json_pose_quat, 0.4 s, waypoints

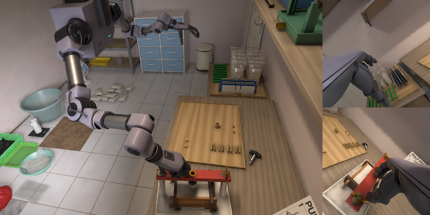R 547 -573 194, 0 0 -100, 96 30 0, 52, tips 18 15 124, 24 82 125, 5 82 125, -11 40 66, -27 38 59. L 500 380 348, 43 0 -90, -90 0 -43, 96, tips 15 12 123, 26 -105 124, 5 -106 125, -16 -106 122, -40 -102 103. Base. Camera 664 -1043 872, -22 76 -61, 97 22 -8
{"right": {"position": [0.547, -0.573, 0.194], "rotation": [0.001, 0.593, 0.805, -0.001], "gripper": 0.052, "thumb": [0.018, 0.015, 0.124], "index": [0.024, 0.082, 0.125], "middle": [0.005, 0.082, 0.125], "ring": [-0.011, 0.040, 0.066], "little": [-0.027, 0.038, 0.059]}, "left": {"position": [0.500, 0.380, 0.348], "rotation": [0.155, -0.689, 0.691, -0.154], "gripper": 0.096, "thumb": [0.015, 0.012, 0.123], "index": [0.026, -0.105, 0.124], "middle": [0.005, -0.106, 0.125], "ring": [-0.016, -0.106, 0.122], "little": [-0.040, -0.102, 0.103]}, "base": [0.000, 0.000, 0.000]}

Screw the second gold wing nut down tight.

{"right": {"position": [0.508, -0.560, 0.192], "rotation": [0.001, 0.590, 0.808, -0.001], "gripper": 0.055, "thumb": [0.014, 0.012, 0.125], "index": [0.024, 0.081, 0.125]}, "left": {"position": [0.499, 0.380, 0.347], "rotation": [0.155, -0.689, 0.691, -0.153]}, "base": [0.000, 0.000, -0.001]}
